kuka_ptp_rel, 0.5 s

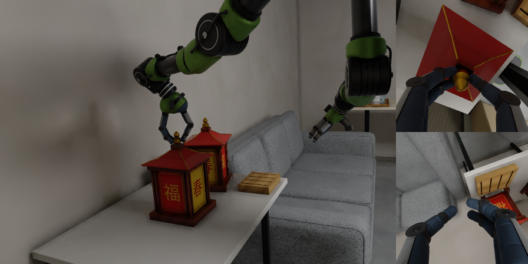R joints 80 -28 111 23 -40 -152, 248 -486 978, 65 -2 -76, 20 97 15, 16, tips 0 -17 145, 12 16 147, -12 16 147. L joints -21 49 35 29 -112 47, 619 -35 1066, 0 -1 -100, -92 -38 1, 20, tips 0 19 145, 12 -17 146, -12 -18 146. Torso joints 841. Base. Camera 36 901 1299, 46 -86 -19, -89 -46 -8

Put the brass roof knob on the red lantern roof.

R: GRIP(15.7)
L: PTP_REL {A1 0.89, A2 -4.32, A3 8.09, A4 5.55, A5 3.58, A6 13.43}
L: GRIP(19.9)
L: SET_thumb({thumb_x 0.0, thumb_y 6.0, thumb_z 1.6})
L: SET_index({index_x 0.0, index_y -4.3, index_z 1.0})
L: SET_middle({middle_x 0.0, middle_y -4.2, middle_z 1.2})
